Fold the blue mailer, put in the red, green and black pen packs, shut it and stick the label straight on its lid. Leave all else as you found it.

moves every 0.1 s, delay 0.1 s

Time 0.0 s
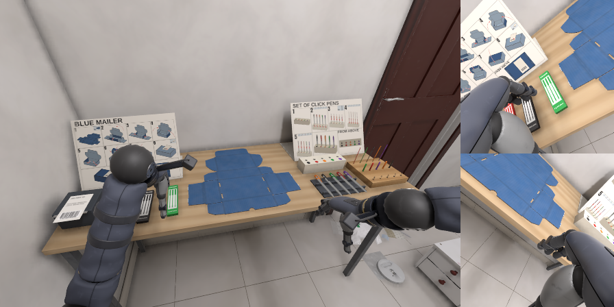C533 R569618333500600500477500597096t515488623i521606624m504606625r487607622l472604602e623522264 L451602348500600500523500403096t515512623i521394624m504394625r487393622l472396602e429614280 E487533

hold
R500498500 L500498500
R500492500e500492500 L500492500e500492500
R500484500e501485500 L500484500e500484499
R500478500e500479500 L500478500e500478500
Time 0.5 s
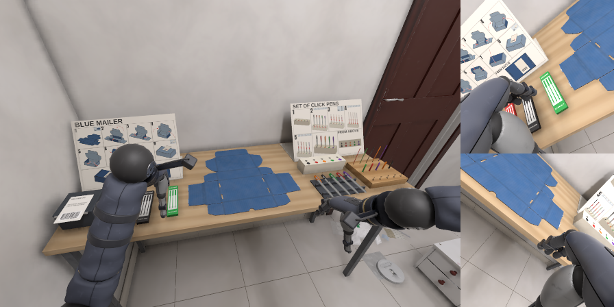C533 R569617333500600500477500597096t515488623i521606624m504606625r487607622l472604602e622523264 L451601348500600500523500403096t515512623i521394624m504394625r487393622l472396602e429615280 E487533

R500474499e497473499 L500474499e500476502
R500474500e497473499 L500474499e500476502
R499475500e499475499 L499476500e500477501
R500478500e500479500 L499479500e500479500
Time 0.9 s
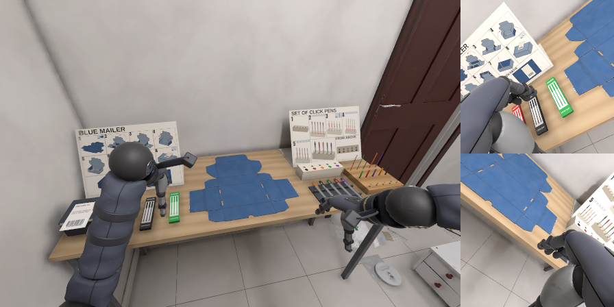C533 R569616333500600500477500597096t515488623i521606624m504606625r487607622l472604602e622521264 L451600348500600500523500403096t515512623i521394624m504394625r487393622l472396602e429615281 E487533

R500479500e500478500 L500478500e500479500
R500480500e500480501 L501480500e500480500
R500480500e501481500 L500480500e500480500
R500480500e501480500 L499480500e500480500
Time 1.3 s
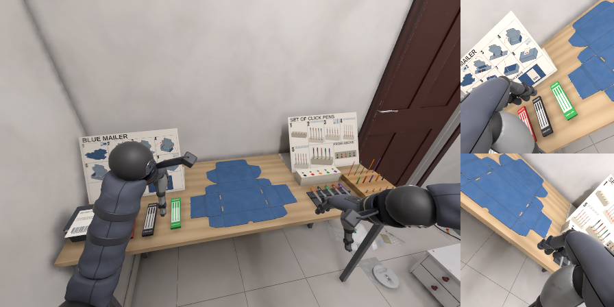C533 R569616333500600500477500597096t515488623i521606624m504606625r487607622l472604602e622521264 L451600348500600500523500403096t515512623i521394624m504394625r487393622l472396602e429614281 E487533

R500481500e501481501 L499480500e500480499
R500485500e503486502 L500485500e500483496
R500492499e503493502 L500492500e500490496
Le499497498
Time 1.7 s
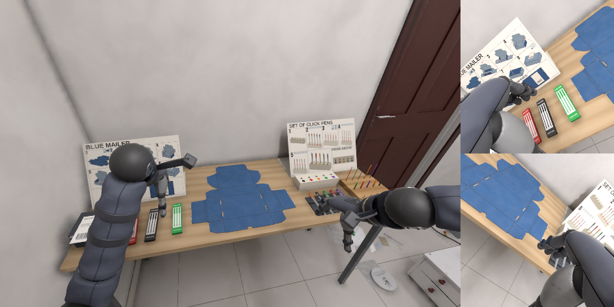C533 R569618333500600500477500597096t515488623i521606624m504606625r487607622l472604602e622522264 L451602348500600500523500403096t515512623i521394624m504394625r487393622l472396602e429615281 E487533

L500500500
hold
hold
hold
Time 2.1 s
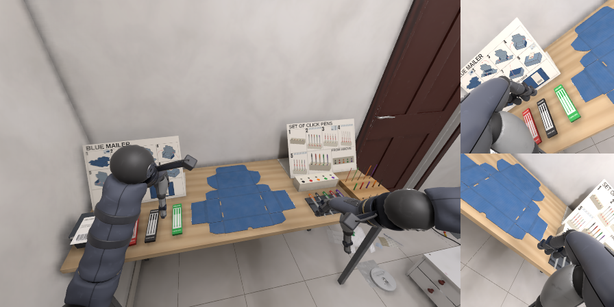C533 R569618333500600500477500597096t515488623i521606624m504606625r487607622l472604602e623522264 L451602348500600500523500403096t515512623i521394624m504394625r487393622l472396602e429614280 E487533

B500500496
B500500486
B500500472
L502500500 B500500458
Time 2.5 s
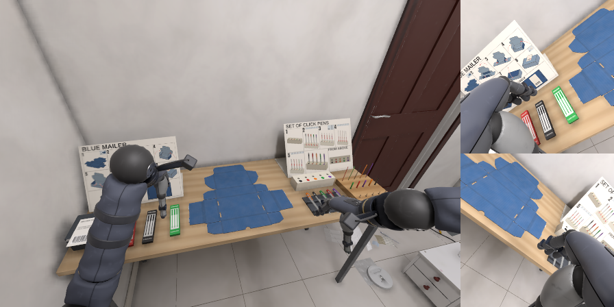C533 R569618333500600500477500597096t515488623i521606624m504606625r487607622l472604602e623522266 L451602348500600500523500403096t515512623i521394624m504394625r487393622l472396602e429614279 E487533

R502500499 B500500447
B500500438
L501499499 B500500431
R501499499 B500500426
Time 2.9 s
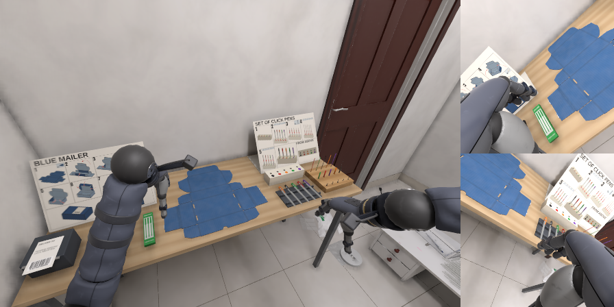C533 R569618333500600500477500597096t515488623i521606624m504606625r487607622l472604602e621522267 L451602348500600500523500403096t515512623i521394624m504394625r487393622l472396602e427614278 E487533

L501499500 B500500423
B500500423
B500500425
B500500429
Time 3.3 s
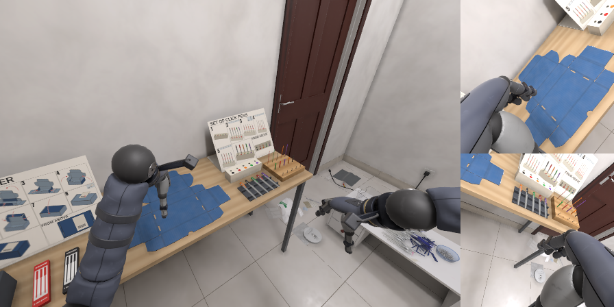C533 R570618332500600500477500597096t515488623i521606624m504606625r487607622l472604602e621521267 L452602348500600500523500403096t515512623i521394624m504394625r487393622l472396602e427614278 E487533

R499500500 B500500436
B500500446
L498500499 B500500457
R498500500 B500500468
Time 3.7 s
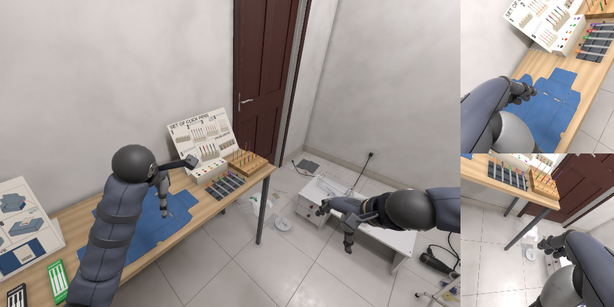C533 R570618333500600500477500597096t515488623i521606624m504606625r487607622l472604602e621522266 L452602348500600500523500403096t515512623i521394624m504394625r487393622l472396602e428614279 E487533

B500500481
L498500500 B502500494
R498499501 B508500500
B519500501
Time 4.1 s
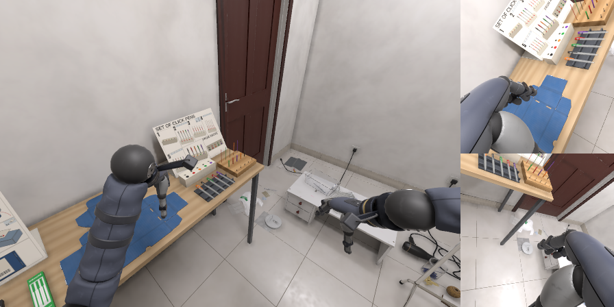C533 R569618333500600500477500597096t515488623i521606624m504606625r487607622l472604602e622522264 L451602348500600500523500403096t515512623i521394624m504394625r487393622l472396602e429614281 E487533

B531500501
B542500501
B551500501
B558500500
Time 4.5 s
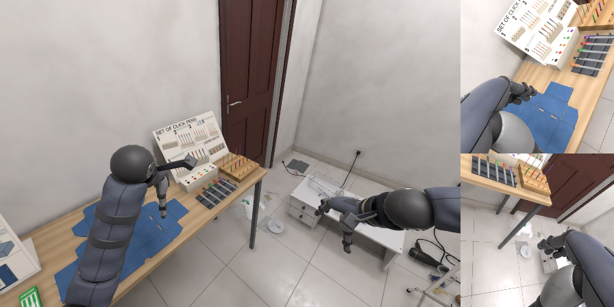C533 R569618333500600500477500597096t515488623i521606624m504606625r487607622l472604602e623522262 L451602348500600500523500403096t515512623i521394624m504394625r487393622l472396602e429614278 E487533

B563500500
R500500500 L499500500 B566500500
B568500500
B567500500
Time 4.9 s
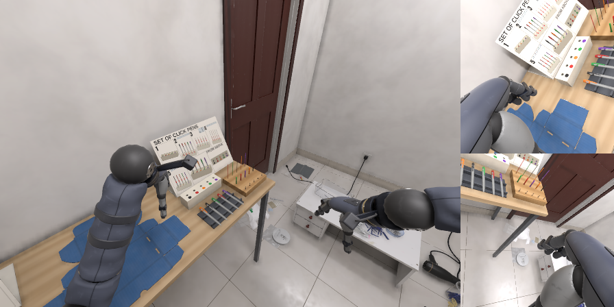C533 R569618333500600500477500597096t515488623i521606624m504606625r487607622l472604602e623522261 L451602348500600500523500403096t515512623i521394624m504394625r487393622l472396602e430614277 E487533

B563500500
B557500500
B550500500
B542500500
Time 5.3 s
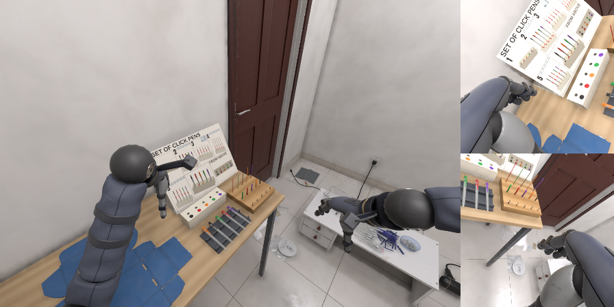C533 R569618332500600500477500597096t515488623i521606624m504606625r487607622l472604602e623522261 L451602347500600500523500403096t515512623i521394624m504394625r487393622l472396602e430614277 E487533

B531500500
B520500500
B508500501
B501500507
